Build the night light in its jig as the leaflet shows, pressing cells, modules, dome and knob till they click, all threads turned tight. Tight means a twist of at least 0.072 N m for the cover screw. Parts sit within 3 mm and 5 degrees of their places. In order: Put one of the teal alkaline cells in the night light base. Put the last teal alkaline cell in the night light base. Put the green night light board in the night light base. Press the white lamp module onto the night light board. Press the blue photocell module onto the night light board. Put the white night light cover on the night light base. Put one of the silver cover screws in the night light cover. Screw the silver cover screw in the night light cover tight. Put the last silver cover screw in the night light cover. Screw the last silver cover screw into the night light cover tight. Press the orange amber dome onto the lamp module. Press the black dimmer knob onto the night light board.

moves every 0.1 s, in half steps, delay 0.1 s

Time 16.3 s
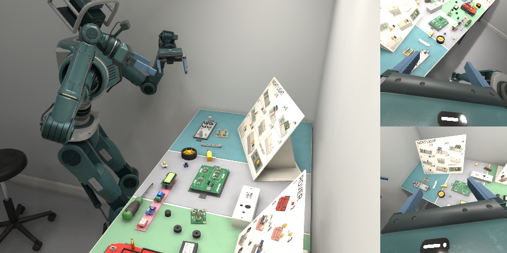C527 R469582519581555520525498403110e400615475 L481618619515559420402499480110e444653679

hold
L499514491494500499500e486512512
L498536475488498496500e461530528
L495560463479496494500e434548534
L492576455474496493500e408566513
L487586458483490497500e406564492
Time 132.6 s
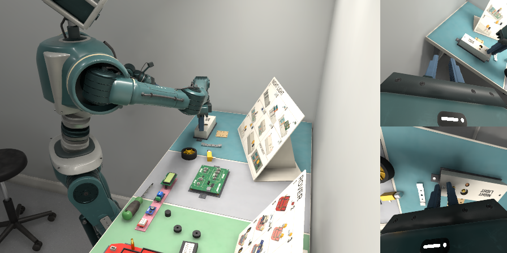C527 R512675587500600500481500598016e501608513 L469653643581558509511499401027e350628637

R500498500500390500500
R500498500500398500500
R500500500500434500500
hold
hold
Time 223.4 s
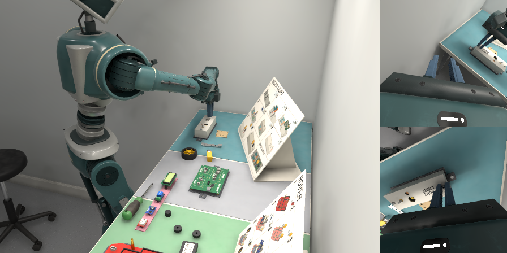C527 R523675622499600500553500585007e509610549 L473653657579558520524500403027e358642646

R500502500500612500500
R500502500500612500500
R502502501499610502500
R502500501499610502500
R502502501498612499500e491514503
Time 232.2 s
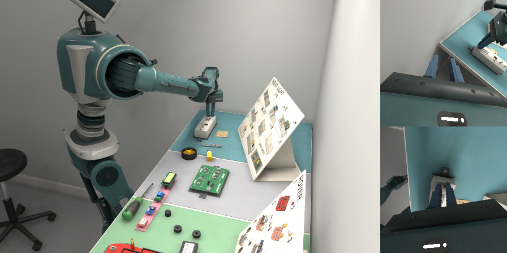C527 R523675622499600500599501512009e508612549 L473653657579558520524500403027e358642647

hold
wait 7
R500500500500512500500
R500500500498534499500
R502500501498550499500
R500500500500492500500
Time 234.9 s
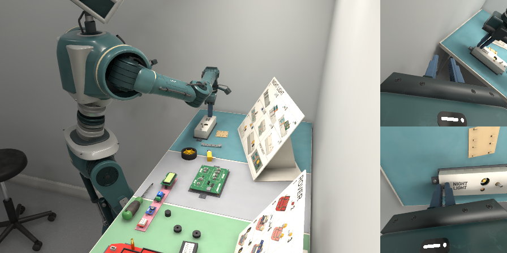C527 R523675622499600500474500404008e505617550 L473653658579558520524500403027e358642647

R500502500500606500500
R500502500500568500500
R500502500500526500500
hold
hold
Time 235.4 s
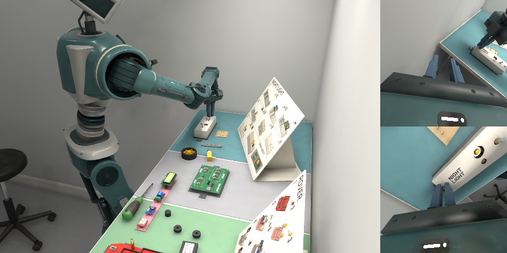C527 R523675622499600500423500436008e504618550 L473653657579558520524500403027e358642647

R500502500500500500530
hold
hold
hold
hold
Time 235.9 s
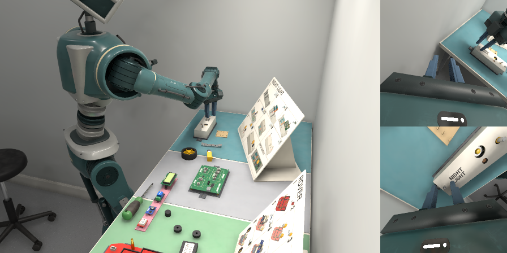C527 R524675622499600500423500437036e504618550 L473653658579558520524500403027e358642647

hold
R498500499 L498500499499500502500
R498488499 L487502500498504508500
R500472500500494500500 L472502504498510514500
R502454499500466500500 L454504507497514518500
R503444497500438500500 L439504509497516516500
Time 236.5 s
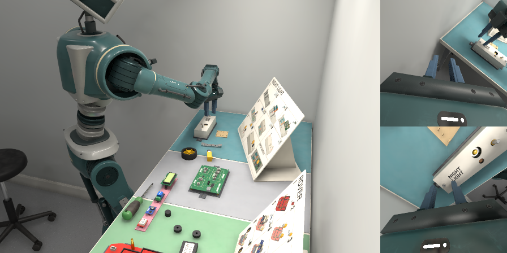C527 R523671622499600500426499433038e504618550 L469653658576563515519500402027e356639650

R505440491502422501500 L419504513498520514500
R506442485502418501500 L401504516499522510500e404420492
R510446480500420500500 L397500517498520506500e406462445
R514448475501424498500 L394500519500520500500e413480420
R519454470500448492500 L396500519501520496500
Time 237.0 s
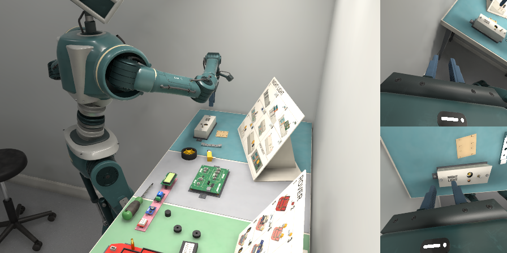C527 R526656619499600500487500401038e511610546 L445653661571570500501499400027e335621650

R525462464500474485500 L403500519500518492500
R530466461501484477500e521496456 L411500519500516487500e457508412
R534472456502484473500 L420500516498516485500e482534413
R535480454502484471500 L438500511497516482500e497536432
R537484453503482470500 L458498506497512482500e501526454
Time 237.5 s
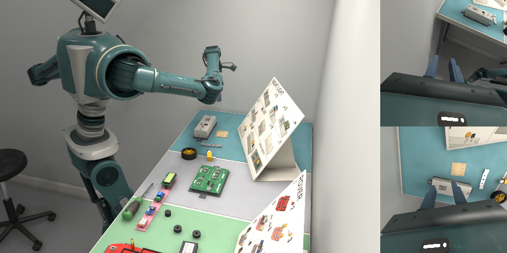C527 R533647608517599503513501401038e517607535 L422653666577563488485500401027e321621627

R537488453505482470500 L478500504499506489500
R537490453507484471500
R537494453507484471500
R535496452507482471500
R535496454508482473500
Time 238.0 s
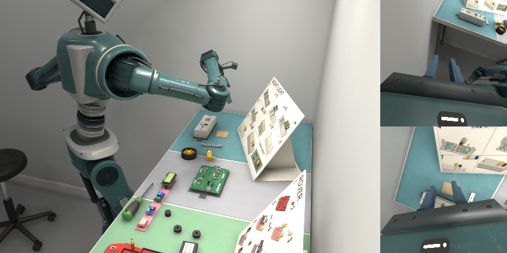C527 R543644596542590513529500404038e522607517 L418653666580558484480500402027e321625621

R535496454510482472500
R535496454512482472500
R535498454512482472500
R537496455512484472500
R534494456512484474500
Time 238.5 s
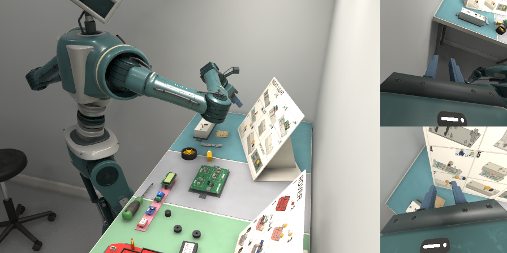C527 R553643584560574530544500410038e521607494 L418653666580558484480500402027e321625621

R529494459511486478500
R520494466509488484500
R512496481507494492500
R506498493503498497500
hold
